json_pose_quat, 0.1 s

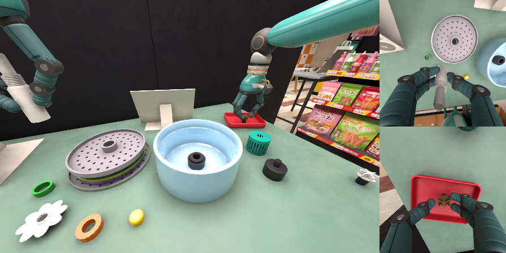R 599 -318 41, 1 0 -100, 0 100 0, 28, tips 0 -23 146, 12 22 147, -12 22 146. L 415 180 193, 1 0 -100, 1 -100 0, 11, tips 0 14 144, 12 -13 146, -12 -14 146. Base. Head -11 30. Camera 195 -17 249, 85 -16 -50, -19 -98 0
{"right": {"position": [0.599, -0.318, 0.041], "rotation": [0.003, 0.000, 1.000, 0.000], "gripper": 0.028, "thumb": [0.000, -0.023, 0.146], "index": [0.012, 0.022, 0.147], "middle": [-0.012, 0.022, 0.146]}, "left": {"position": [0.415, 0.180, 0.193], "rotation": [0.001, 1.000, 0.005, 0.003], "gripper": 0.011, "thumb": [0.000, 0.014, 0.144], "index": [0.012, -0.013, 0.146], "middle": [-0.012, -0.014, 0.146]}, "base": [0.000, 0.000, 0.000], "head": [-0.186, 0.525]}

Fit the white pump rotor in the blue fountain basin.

{"right": {"position": [0.596, -0.319, 0.060], "gripper": 0.030, "thumb": [0.000, -0.025, 0.146], "index": [0.012, 0.024, 0.147], "middle": [-0.012, 0.024, 0.146]}, "left": {"position": [0.415, 0.180, 0.194], "gripper": 0.000, "thumb": [0.000, -0.009, 0.132], "index": [0.012, 0.005, 0.138], "middle": [-0.012, 0.006, 0.137]}, "head": [-0.184, 0.524]}
